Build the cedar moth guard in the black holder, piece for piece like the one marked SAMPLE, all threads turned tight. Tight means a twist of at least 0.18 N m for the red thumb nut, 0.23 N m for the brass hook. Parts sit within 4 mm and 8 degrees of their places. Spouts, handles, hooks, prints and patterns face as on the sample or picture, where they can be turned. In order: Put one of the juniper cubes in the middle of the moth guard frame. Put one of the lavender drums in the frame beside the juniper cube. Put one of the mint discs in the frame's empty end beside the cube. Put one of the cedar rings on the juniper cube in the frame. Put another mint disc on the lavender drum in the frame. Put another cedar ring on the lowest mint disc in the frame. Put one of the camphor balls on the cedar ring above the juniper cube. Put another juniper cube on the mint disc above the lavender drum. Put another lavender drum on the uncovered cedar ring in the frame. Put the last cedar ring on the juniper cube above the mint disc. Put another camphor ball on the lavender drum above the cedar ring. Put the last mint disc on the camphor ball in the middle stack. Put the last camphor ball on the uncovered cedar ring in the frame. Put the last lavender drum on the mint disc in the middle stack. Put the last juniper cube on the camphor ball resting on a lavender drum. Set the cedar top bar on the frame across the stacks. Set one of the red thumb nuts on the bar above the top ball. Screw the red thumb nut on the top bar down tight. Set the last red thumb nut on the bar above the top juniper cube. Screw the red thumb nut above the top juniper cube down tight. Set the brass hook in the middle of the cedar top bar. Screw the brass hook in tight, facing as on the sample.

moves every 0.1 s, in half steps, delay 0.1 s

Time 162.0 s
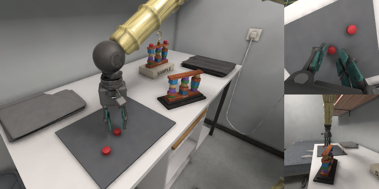C531 R478594351500600500402500482039e563477413

R500540503
R500536500
R500520497
hold
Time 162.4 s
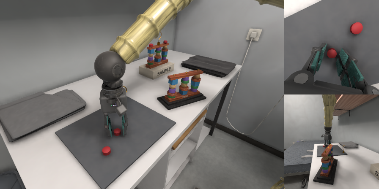C531 R478602351500600500402500482039e561481412

hold
R500500500500500500473
hold
hold
